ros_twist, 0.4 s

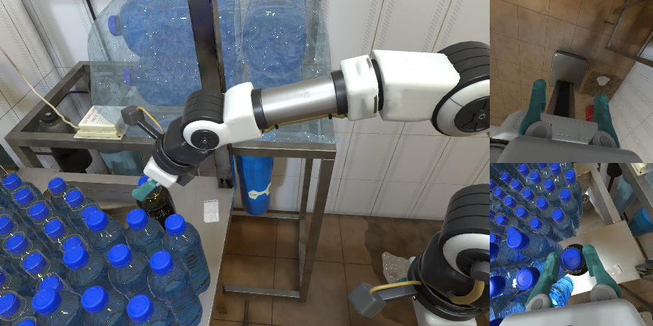R 738 -139 207, 66 -6 -75, -8 -100 0, 34. L 338 41 182, 0 0 -100, 0 -100 0, 72. Camera 509 207 611, 12 -70 -70, -99 -11 -5

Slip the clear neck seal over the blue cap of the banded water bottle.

right_twist: {linear: {x: 0.000, y: 0.000, z: 0.000}, angular: {x: 0.00, y: 0.00, z: 0.00}}
right_gripper: {position: 0.055}
left_twist: {linear: {x: 0.000, y: 0.000, z: 0.000}, angular: {x: 0.00, y: 0.00, z: 0.00}}
left_gripper: {position: 0.072}
